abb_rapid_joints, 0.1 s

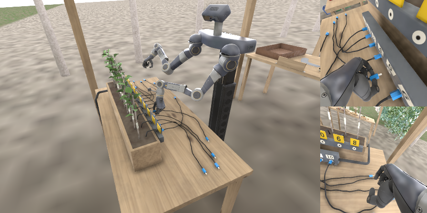R joints 27 56 54 84 -4 -110 -46, 425 -543 218, 11 28 -95, 94 -35 0, 15, tips 17 26 106, 17 68 108, 7 43 74, -10 40 66, -21 39 59. L joints -19 44 -32 55 -5 -96 143, 566 -6 44, 36 -27 -89, 1 -95 30, 4, tips 18 -33 106, 19 -59 108, 6 -45 63, -10 -43 56, -22 -42 50. Torso joints 687. Base. Camera 927 1096 854, -29 -79 -55, -92 38 -5
T_ROB_R: MoveAbsJ [27.4,56.4,53.9,83.9,-4.4,-109.8,-46.2], vmax, fine, tool0;
T_ROB_R: g_MoveTo 15.2;
T_ROB_R: Set_thumb [17.0,25.7,106.2];
T_ROB_R: Set_index [17.2,68.5,108.0];
T_ROB_R: Set_middle [6.5,43.4,74.2];
T_ROB_R: Set_ring [-9.7,39.9,66.1];
T_ROB_R: Set_little [-21.4,38.7,59.3];
T_ROB_L: MoveAbsJ [-19.0,43.9,-31.7,54.9,-5.5,-96.1,142.7], vmax, fine, tool0;
T_ROB_L: g_MoveTo 3.9;
T_ROB_L: Set_thumb [18.1,-33.0,106.3];
T_ROB_L: Set_index [18.8,-58.6,107.8];
T_ROB_L: Set_middle [6.4,-45.3,62.8];
T_ROB_L: Set_ring [-9.9,-43.2,55.8];
T_ROB_L: Set_little [-21.9,-42.1,50.4];
Set_torso [687.2];
Set_base [0.0,0.0,0.0];

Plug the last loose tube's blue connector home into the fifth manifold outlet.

T_ROB_R: MoveAbsJ [27.4,56.5,53.9,83.8,-4.4,-109.8,-46.2], vmax, fine, tool0;
T_ROB_R: g_MoveTo 15.4;
T_ROB_R: Set_thumb [16.6,25.9,106.3];
T_ROB_R: Set_index [17.1,68.8,107.6];
T_ROB_R: Set_middle [6.5,43.4,73.8];
T_ROB_R: Set_ring [-9.8,39.9,65.6];
T_ROB_R: Set_little [-21.2,38.8,59.4];
T_ROB_L: MoveAbsJ [-19.4,45.9,-31.0,51.2,-4.9,-94.9,142.4], vmax, fine, tool0;
T_ROB_L: g_MoveTo 0.0;
T_ROB_L: Set_thumb [17.8,-37.5,103.7];
T_ROB_L: Set_index [19.5,-53.1,105.5];
T_ROB_L: Set_middle [6.4,-44.6,62.7];
T_ROB_L: Set_ring [-10.0,-43.4,55.8];
T_ROB_L: Set_little [-21.5,-42.1,50.3];
Set_base [-0.1,-0.1,0.0];
